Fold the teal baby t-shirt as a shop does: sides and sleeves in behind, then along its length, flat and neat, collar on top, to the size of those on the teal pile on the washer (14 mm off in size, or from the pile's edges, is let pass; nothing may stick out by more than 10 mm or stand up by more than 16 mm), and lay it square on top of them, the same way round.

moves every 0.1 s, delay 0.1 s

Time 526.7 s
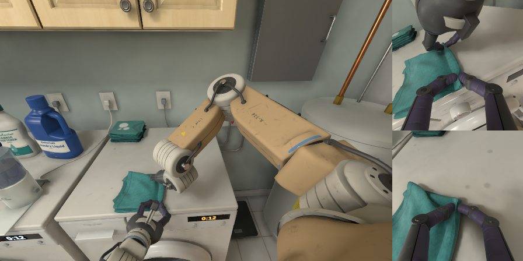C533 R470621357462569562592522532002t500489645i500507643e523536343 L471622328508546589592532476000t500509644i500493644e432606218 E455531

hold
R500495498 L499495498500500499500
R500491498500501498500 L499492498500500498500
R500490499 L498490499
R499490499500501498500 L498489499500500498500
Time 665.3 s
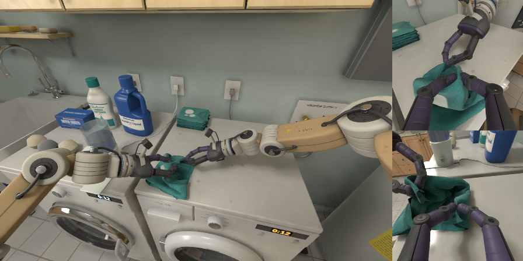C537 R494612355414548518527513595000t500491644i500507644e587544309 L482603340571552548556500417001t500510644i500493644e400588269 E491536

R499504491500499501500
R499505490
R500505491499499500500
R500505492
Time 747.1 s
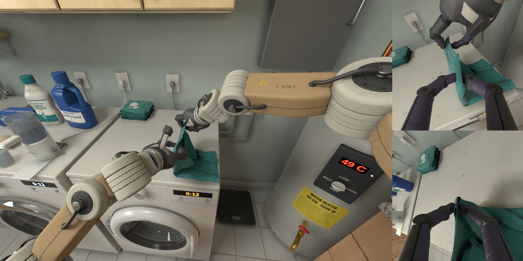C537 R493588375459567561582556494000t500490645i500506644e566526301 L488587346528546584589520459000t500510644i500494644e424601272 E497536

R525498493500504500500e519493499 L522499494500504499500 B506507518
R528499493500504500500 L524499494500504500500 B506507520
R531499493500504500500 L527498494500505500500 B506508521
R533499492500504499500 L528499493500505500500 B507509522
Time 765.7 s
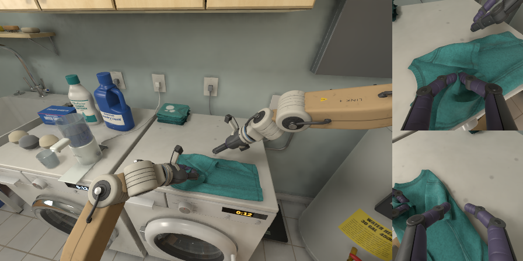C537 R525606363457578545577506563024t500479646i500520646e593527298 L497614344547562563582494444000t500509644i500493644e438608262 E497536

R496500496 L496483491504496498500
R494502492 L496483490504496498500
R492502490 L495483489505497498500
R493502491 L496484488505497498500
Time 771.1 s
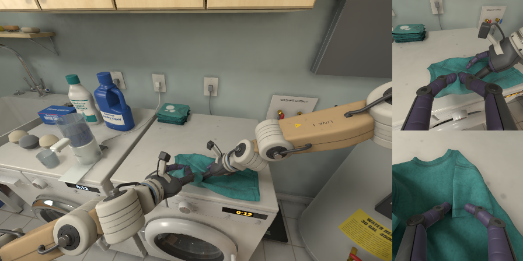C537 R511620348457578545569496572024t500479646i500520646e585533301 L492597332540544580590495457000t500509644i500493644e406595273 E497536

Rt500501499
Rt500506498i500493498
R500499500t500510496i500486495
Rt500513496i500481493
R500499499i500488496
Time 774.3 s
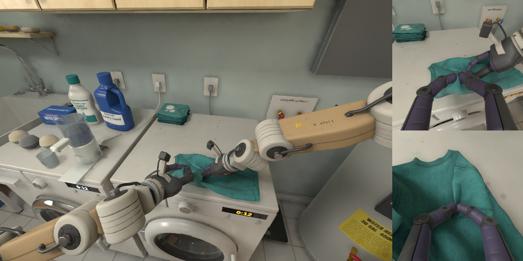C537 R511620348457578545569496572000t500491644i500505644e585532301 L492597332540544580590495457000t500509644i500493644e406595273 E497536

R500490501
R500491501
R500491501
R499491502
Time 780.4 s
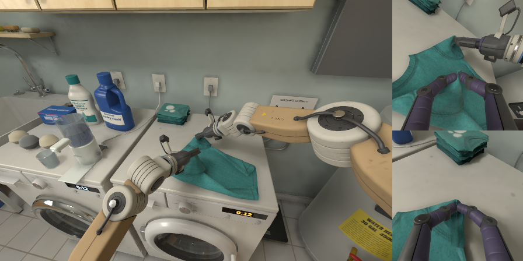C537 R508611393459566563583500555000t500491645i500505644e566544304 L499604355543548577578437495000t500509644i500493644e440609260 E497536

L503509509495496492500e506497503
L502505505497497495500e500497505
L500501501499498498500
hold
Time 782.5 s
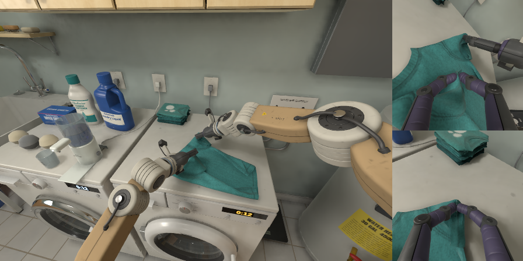C537 R508611393459566563583500555000t500491645i500505644e566544304 L497611359544548576572431502000t500509644i500493644e441609259 E497536

L499507504
L500506504
L501506504
L501506503
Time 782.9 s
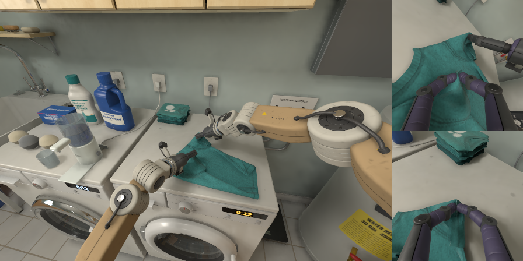C537 R508611393459566563583500555000t500491645i500505644e566544304 L497615362544548576572431502000t500509644i500493644e441609260 E497536

L501507503
L501506502
L501503501
hold
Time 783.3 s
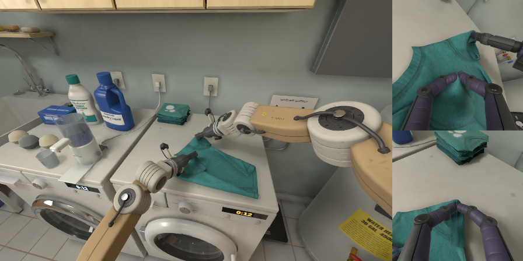C537 R508611393459566563583500555000t500491645i500505644e566544304 L498618363544548576572431502000t500509644i500493644e441608260 E497536

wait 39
L500500499
L501500499500500501500
L501500499501502503500t500489495i500515493
L501500499502504506500t500500499i500501499
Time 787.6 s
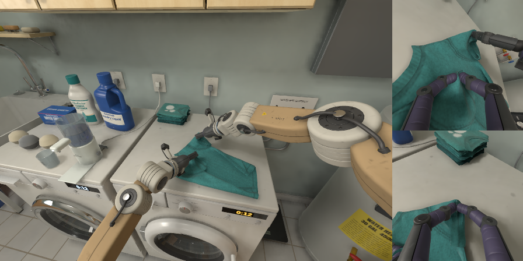C537 R508611393459566563583500555000t500491645i500505644e566544304 L498619363544548576574432501000t500510644i500493644e441608261 E497536

L501500499503505507500t500507501i500491502
L501499500503506508500t500509502i500488503
L499498500503507509500t500508502i500486503
L497498500503507510500t500504501i500487503
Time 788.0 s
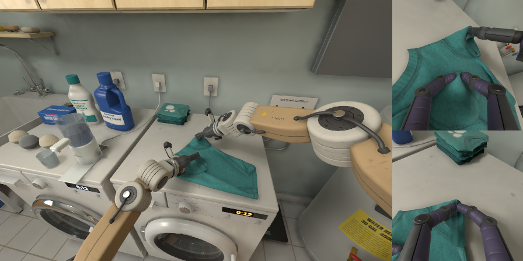C537 R508611393459566563583500555000t500491645i500505644e566544304 L498619364544550575580440493012t500517646i500488645e440607262 E497536

L496499501503507509500t500501500i500489502e490494510
L495498501503507509500
L493498501503508509500i500493501
L493497501503508509500i500495501
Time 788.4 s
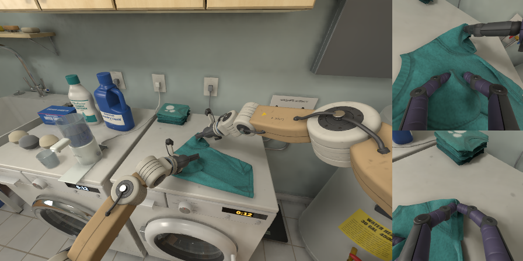C537 R508611393459566563583500555000t500491645i500505644e566544304 L496619364544553572587454481024t500519646i500478647e436605266 E497536

L492494500503507509500i500498501
L492490498503507510500
L491485494504507510500i500503500
L490481490503507508500i500505499
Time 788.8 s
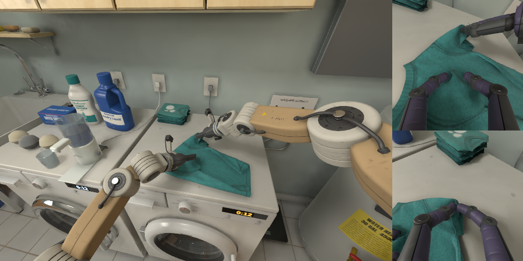C537 R508611393459566563583500555000t500491645i500505644e566544303 L493616364544555571590467470025t500519646i500477648e433604269 E497536

L485479485502504505500i500505499
L482481483
L479485481
L479489482e514505492
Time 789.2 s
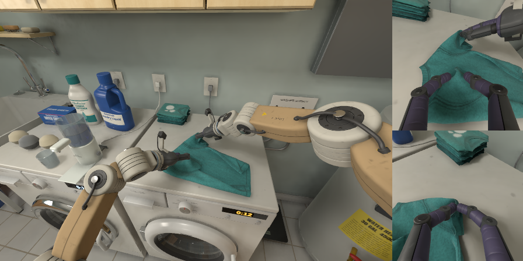C537 R508611393459566563583500555000t500491645i500505644e566544304 L486608357544556570590472466021t500519646i500481647e433606266 E497536

L486495488e514502495
hold
hold
hold
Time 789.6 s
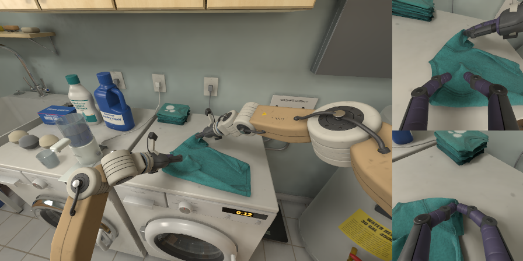C537 R508611393459566563583500555000t500491645i500505644e566544304 L482608355544556570590472466021t500519646i500481647e437607264 E497536

L500498498
hold
R497494496 L495498498500502501500
R492489493501499499500 L490498498501504502500
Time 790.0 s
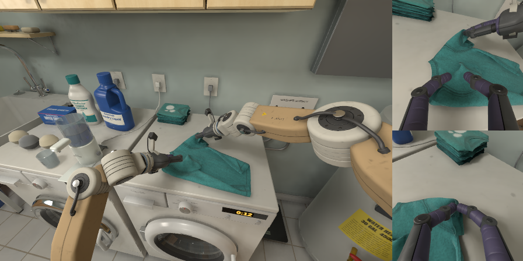C537 R508611393459566563583500555000t500491645i500505644e566544304 L482608354544556570590472466021t500519646i500481647e437607264 E497536

R490487491501499498500 L487498498502505503500
R490487490501499497500 L486499497501504503500
R490488489501499497500 L486498497501504502500
R491488489502499497500 L487498498501505502500
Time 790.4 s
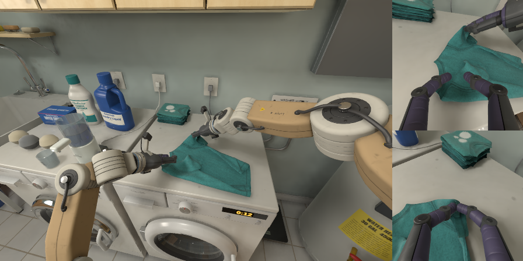C537 R504606389460566563582496557000t500491645i500505644e565539303 L476607354547556568588476459021t500519646i500481647e435605267 E497536

R492490488502499497500 L487498498501505502500
R493490488501499497500 L486498498501505502500e482495507
R493491487501499497500 L487498497502505502500e479496505
R493490486502499497500 L486498497502505503500e478496505
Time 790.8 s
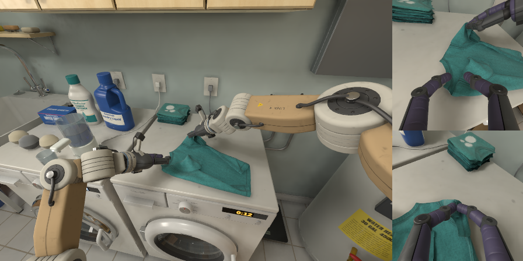C537 R500602385462566564581491558000t500491645i500505644e565534303 L470607353550556566586480452021t500519646i500481647e429604269 E497536

R492491485502498496500 L487498497502505503500e477495504
R493491485502498496500 L487498498501505502500e475494504
R493493485502498496500 L487498498501504502500e476493503
R494495484502498496500 L487498497501505502500e478494502
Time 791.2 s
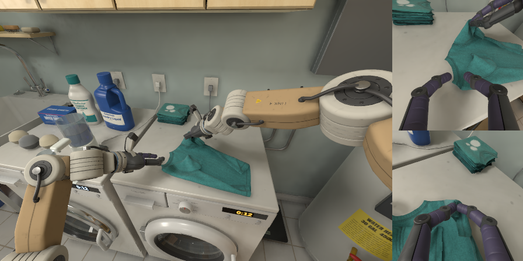C537 R498599380463566565579486559000t500491645i500505644e564531302 L466607353552556564583484447021t500519646i500481647e422602270 E497536

R494497484503498496500 L487498497502505502500e480494501
R495499484503498496500 L487498498501504502500e482494501
R495501484503498495500 L492498498501503502500
R495502484502498495500
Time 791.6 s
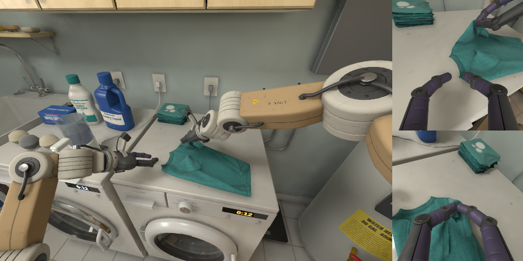C537 R495599373466566567576477561000t500492645i500505644e562527301 L460607352554557562580488442021t500519646i500481647e412600270 E497536

R495503484502498495500
R495503484503498495500
R496504485503498495500
R495505485503498495500
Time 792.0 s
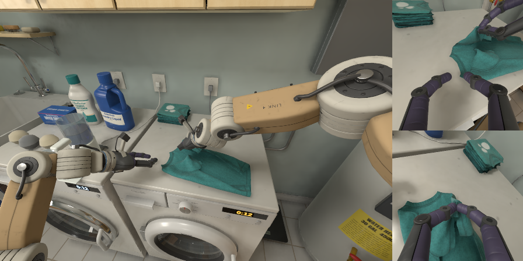C537 R492601367469566568572470562000t500492645i500505644e559526300 L460607352554557562580488441021t500519646i500481647e412600270 E497536

R496505486503498495500
R496506486503498495500
R497506487503498495500
R497507487503498495500t500516492
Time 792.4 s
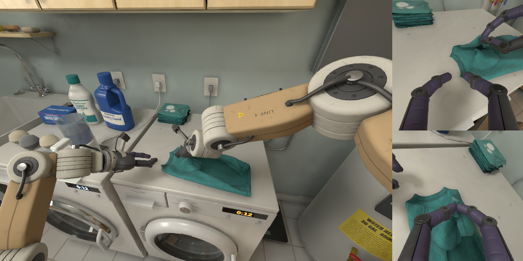C537 R490603363471565570569463563000t500492645i500505644e556526300 L460607352554557562580488441021t500519646i500481647e412600270 E497536

R498508487503498495500
R498508488503498495500
R499505492
hold
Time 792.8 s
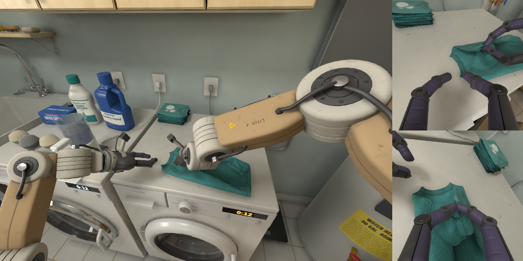C537 R489607358474564572564456563000t500492645i500505644e551527299 L460607352554557562580488441021t500519646i500481647e412600270 E497536

hold
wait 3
R502499499
L502498499
hold
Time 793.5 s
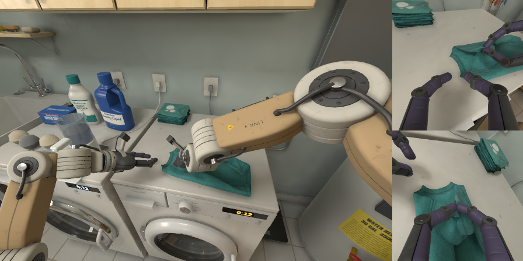C537 R489608358474564572564456563000t500492645i500505644e551527299 L460607352554557562580488441021t500519646i500481647e412600270 E497536

hold
hold
R500500495
R500502492
R499504490e500508502
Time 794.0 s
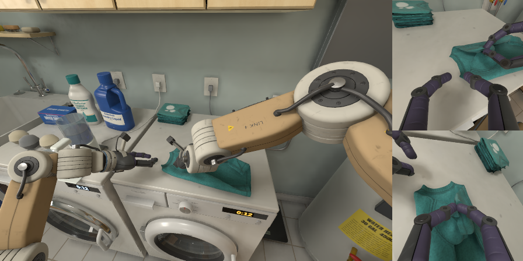C537 R489608357474564572564456563000t500492645i500505644e551527299 L460607352554557562580488441021t500519646i500481647e412600270 E497536

R500504491e502510503
R500504491e500508502 L501499499
R500504491e499506501
R499504491
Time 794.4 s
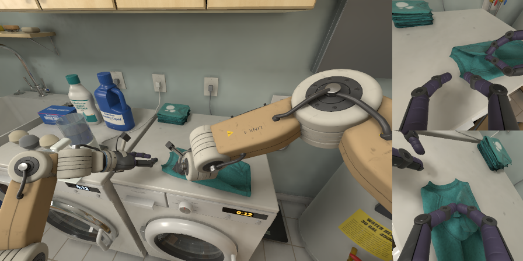C537 R489610354474565572564456563000t500492645i500505644e551530299 L460607352554557562580488441021t500519646i500481647e412600270 E497536

R500505491
R500505491
R500504492
R501505492
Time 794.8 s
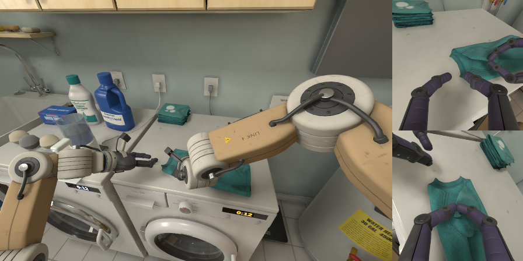C537 R488613350474564572564456563000t500492645i500505644e550532300 L460608352554557562580488441021t500519646i500481647e412600270 E497536

R501505492
R501503495
hold
hold
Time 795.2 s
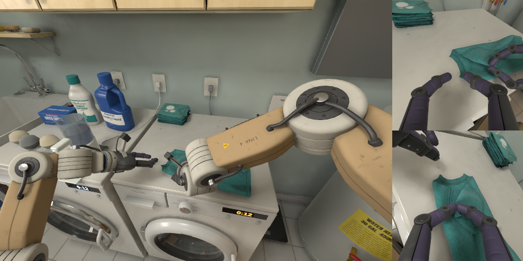C537 R488615348474564572564456563000t500492645i500505644e549533300 L460608353554557562580488441021t500519646i500481647e412600270 E497536

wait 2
R501500498
R501502498e503508502
R501503498e506512503
R502502500e504510504
R501501500t500511495i500485492e502504500
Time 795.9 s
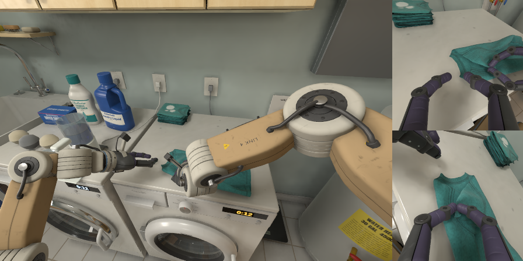C537 R488616348474565572564456563000t500492645i500505644e550535300 L460607352554557562580488441021t500519646i500481647e412600270 E497536

Rt500501499i500499499e500502500
Rt500494501i500509502
Rt500493501i500510502
Rt500493501i500509502
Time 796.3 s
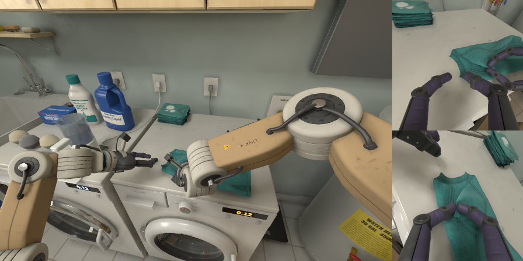C537 R488617348474564572564456563004t500488645i500509645e550537300 L460608353554557562580488441021t500519646i500481647e412600270 E497536

Rt500495501i500507501 L501498499
R500498499499500501500i500503500
R500497499497501503500t500497500i500503500
R500496499495502504500
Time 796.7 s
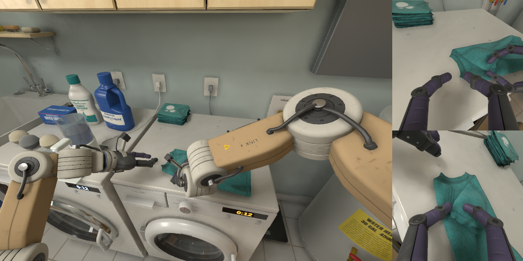C537 R488617348473565571564457564018t500482646i500517646e551537301 L460607353554557562580488441021t500519646i500481647e412600270 E497536

R500494500494503505500i500502500
R501490500493503506500
R503486501492504507500
R509482501492504507500
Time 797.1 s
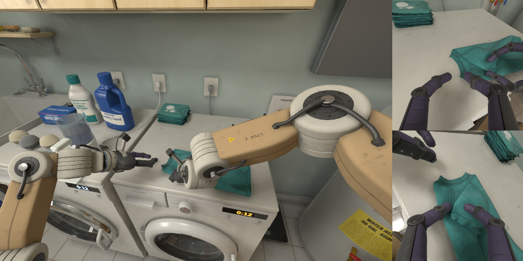C537 R487615348471569567569466564022t500480646i500519646e554536301 L460607353554557562580488441021t500519646i500481647e412600270 E497536

R515480502492503507500
R524480503492503508500
R531482503492504508500
R537486502492504507500
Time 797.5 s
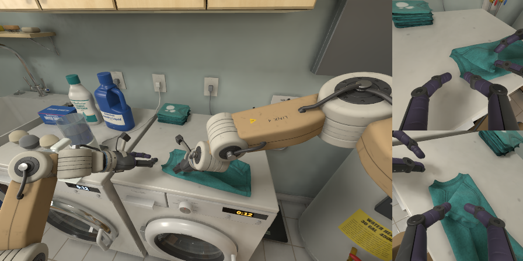C537 R493608350467573561575481563022t500480646i500519646e565531302 L460607353554557562580488441021t500519646i500481647e412600270 E497536

R541490501493503505500
R542494499496501503500
R542496498
R539498498
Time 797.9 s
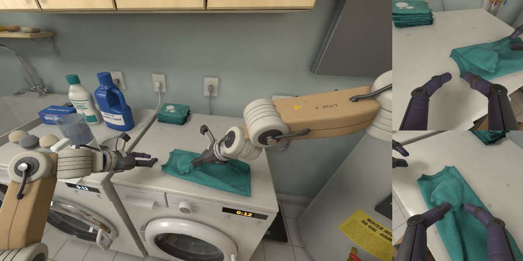C537 R509604350464575555579493561022t500480646i500519646e584529301 L460607352554557562580488441021t500519646i500481647e412600270 E497536

R533499498
R521500498
hold
hold
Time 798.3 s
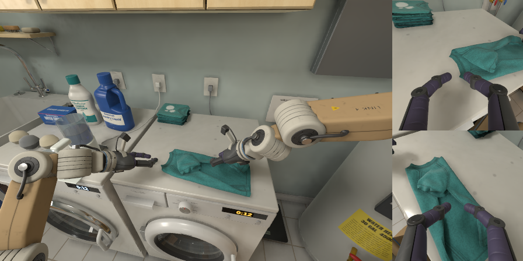C537 R522604349463575555579493561022t500480646i500519646e596529297 L460607353554557562580488441021t500519646i500481647e412600270 E497536

hold
hold
hold
R493499498500502500500
